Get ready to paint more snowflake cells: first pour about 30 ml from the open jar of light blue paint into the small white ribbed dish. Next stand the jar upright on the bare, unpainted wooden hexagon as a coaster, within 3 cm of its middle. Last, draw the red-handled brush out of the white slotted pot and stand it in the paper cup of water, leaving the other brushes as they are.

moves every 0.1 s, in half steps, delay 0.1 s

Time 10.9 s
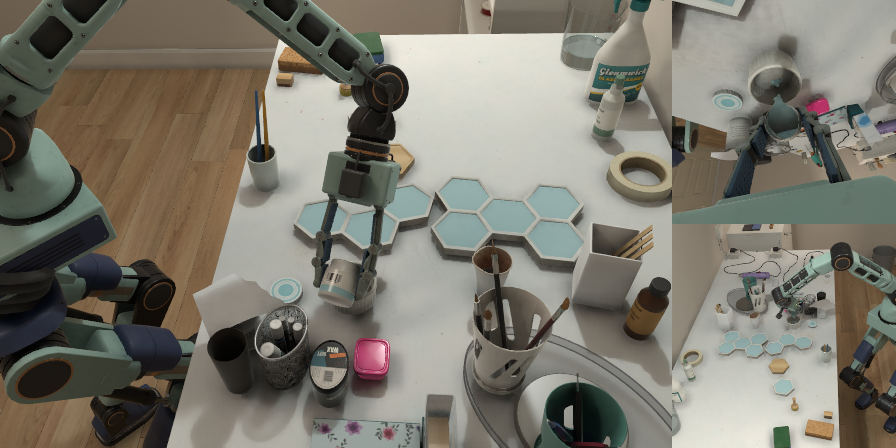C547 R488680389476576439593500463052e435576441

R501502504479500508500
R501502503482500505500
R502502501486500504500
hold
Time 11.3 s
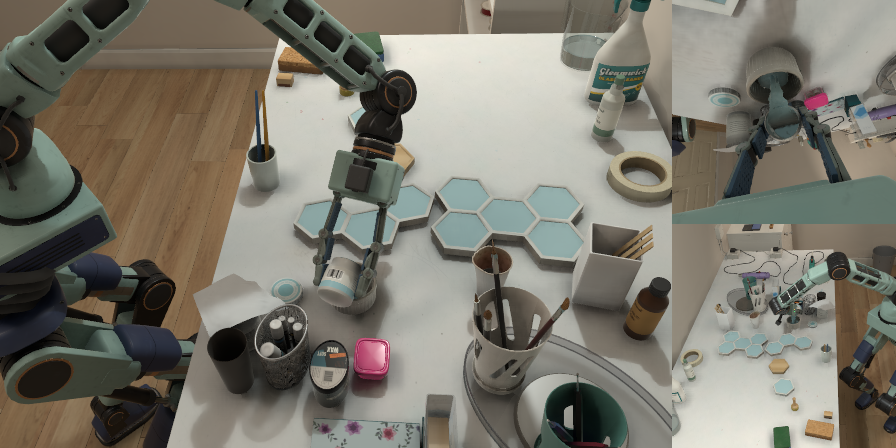C547 R488681389472565429593499463052e439583447

hold
hold
hold
hold
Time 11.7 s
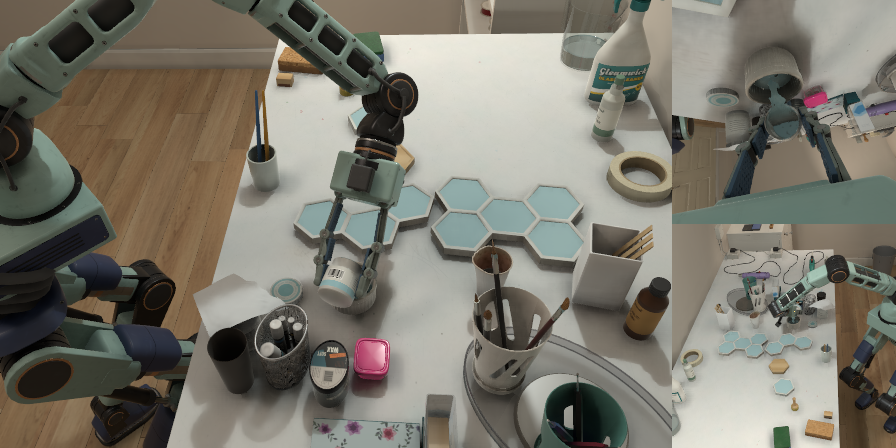C547 R488681389472563428593500463052e439583447

hold
hold
hold
hold
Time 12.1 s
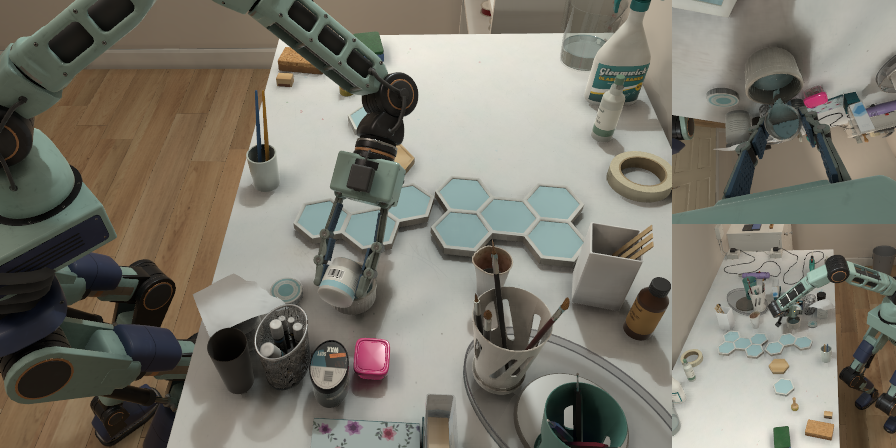C547 R488681389472563428593500463052e439583447

hold
hold
hold
R498498499507500498500
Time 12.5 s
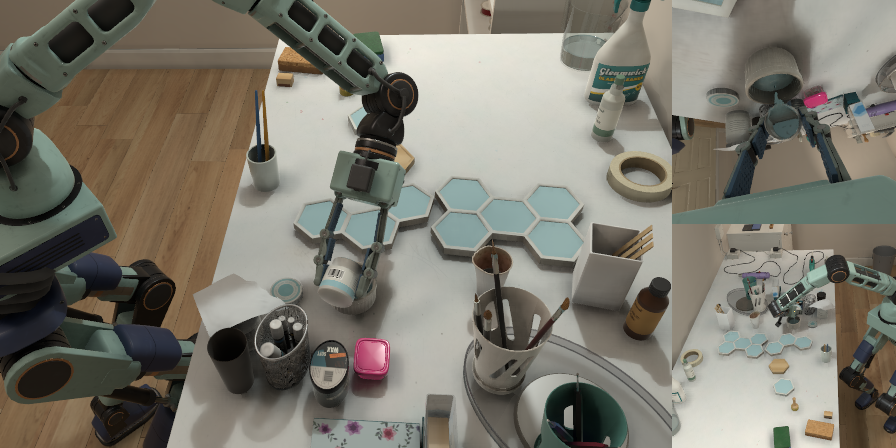C547 R488681389472563428593500463052e439583447

R498498499514500496500
R497496497523500493500
R499494496531500489500
R497488495538500485500
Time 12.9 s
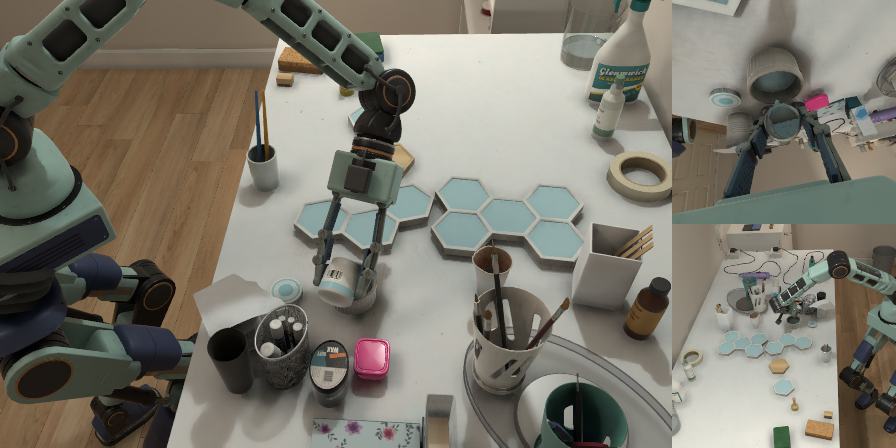C547 R488680389475573436593501463052e435575441

R499486496541500484500
R499488497543502484500
R501490498543502484500
R501492498543500482500
